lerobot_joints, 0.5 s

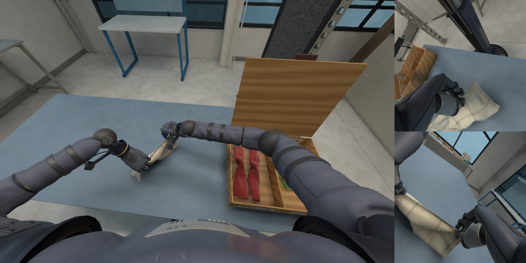R joints 57 9 -88 80 37 -36 29, 516 158 109, 11 16 -98, 54 82 19, 0, tips 17 44 122, 21 58 125, 4 53 123, -12 52 122, -27 53 109. L joints 17 63 -40 115 84 -75 -92, 353 267 109, 23 8 -97, 54 82 19, 0, tips 16 -46 122, 22 -57 126, 3 -54 125, -12 -50 122, -28 -52 109. Torso joints 835. Base. Head 0 54. Camera 123 0 716, 58 0 -81, 0 -100 0
{"right_j1.pos": 57.2, "right_j2.pos": 8.5, "right_j3.pos": -88.4, "right_j4.pos": 79.8, "right_j5.pos": 37.1, "right_j6.pos": -36.3, "right_j7.pos": 29.0, "right_grip.pos": 0, "right_thumb_x.pos": 16.7, "right_thumb_y.pos": 43.9, "right_thumb_z.pos": 122.0, "right_index_x.pos": 20.6, "right_index_y.pos": 57.9, "right_index_z.pos": 125.2, "right_middle_x.pos": 3.8, "right_middle_y.pos": 53.2, "right_middle_z.pos": 123.5, "right_ring_x.pos": -12.4, "right_ring_y.pos": 51.8, "right_ring_z.pos": 121.8, "right_little_x.pos": -27.2, "right_little_y.pos": 53.5, "right_little_z.pos": 109.4, "left_j1.pos": 16.7, "left_j2.pos": 63.0, "left_j3.pos": -39.6, "left_j4.pos": 115.1, "left_j5.pos": 83.5, "left_j6.pos": -74.9, "left_j7.pos": -92.0, "left_grip.pos": 0, "left_thumb_x.pos": 15.9, "left_thumb_y.pos": -45.8, "left_thumb_z.pos": 121.8, "left_index_x.pos": 21.8, "left_index_y.pos": -57.2, "left_index_z.pos": 125.5, "left_middle_x.pos": 3.3, "left_middle_y.pos": -53.6, "left_middle_z.pos": 124.7, "left_ring_x.pos": -12.4, "left_ring_y.pos": -49.5, "left_ring_z.pos": 121.8, "left_little_x.pos": -27.6, "left_little_y.pos": -52.0, "left_little_z.pos": 108.7, "t1.pos": 834.7, "forward.pos": 0.0, "left.pos": 0.0, "turn_left.pos": 0.0, "pan.pos": 0.0, "tilt.pos": 54.3}

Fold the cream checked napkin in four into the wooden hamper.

{"right_j1.pos": 49.2, "right_j2.pos": 16.3, "right_j3.pos": -85.6, "right_j4.pos": 84.6, "right_j5.pos": 26.7, "right_j6.pos": -28.4, "right_j7.pos": 30.6, "right_grip.pos": 0, "right_thumb_x.pos": 17.5, "right_thumb_y.pos": 56.0, "right_thumb_z.pos": 117.2, "right_index_x.pos": 20.2, "right_index_y.pos": 47.1, "right_index_z.pos": 121.1, "right_middle_x.pos": 4.0, "right_middle_y.pos": 52.2, "right_middle_z.pos": 122.7, "right_ring_x.pos": -12.4, "right_ring_y.pos": 52.2, "right_ring_z.pos": 121.8, "right_little_x.pos": -27.0, "right_little_y.pos": 53.5, "right_little_z.pos": 109.4, "left_j1.pos": 16.3, "left_j2.pos": 56.8, "left_j3.pos": -45.3, "left_j4.pos": 118.8, "left_j5.pos": 68.7, "left_j6.pos": -74.8, "left_j7.pos": -82.5, "left_grip.pos": 0, "left_thumb_x.pos": 17.1, "left_thumb_y.pos": -58.0, "left_thumb_z.pos": 116.3, "left_index_x.pos": 19.8, "left_index_y.pos": -46.0, "left_index_z.pos": 121.5, "left_middle_x.pos": 4.3, "left_middle_y.pos": -49.7, "left_middle_z.pos": 122.6, "left_ring_x.pos": -12.4, "left_ring_y.pos": -49.4, "left_ring_z.pos": 121.8, "left_little_x.pos": -27.6, "left_little_y.pos": -51.9, "left_little_z.pos": 108.7, "t1.pos": 834.7, "forward.pos": 0.0, "left.pos": 0.0, "turn_left.pos": 0.0, "pan.pos": -0.1, "tilt.pos": 54.3}
